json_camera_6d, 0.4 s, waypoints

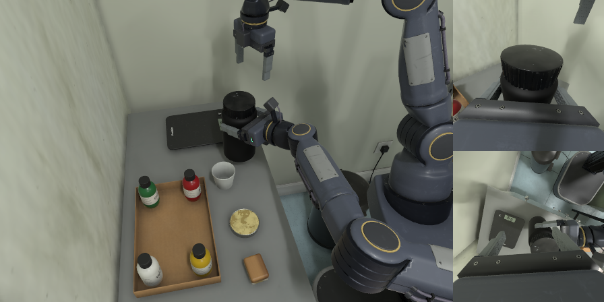R 72 -232 878, 3 69 73, 61 57 -56, 100. L 34 -92 909, -67 -31 68, 72 -53 46, 95. Camera 771, -3 -68 -73
{"right": {"position": [0.072, -0.232, 0.878], "rotation": [0.795, -0.457, 0.398, 0.605, 0.567, -0.558], "gripper": 0.100}, "left": {"position": [0.034, -0.092, 0.909], "rotation": [-0.214, -0.790, -0.575, 0.715, -0.527, 0.458], "gripper": 0.095}}

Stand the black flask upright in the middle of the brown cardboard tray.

{"right": {"position": [0.088, -0.265, 0.893], "rotation": [0.796, -0.458, 0.397, 0.605, 0.568, -0.558], "gripper": 0.100}, "left": {"position": [0.018, -0.136, 0.832], "rotation": [-0.228, -0.773, -0.592, 0.639, -0.577, 0.509], "gripper": 0.085}}
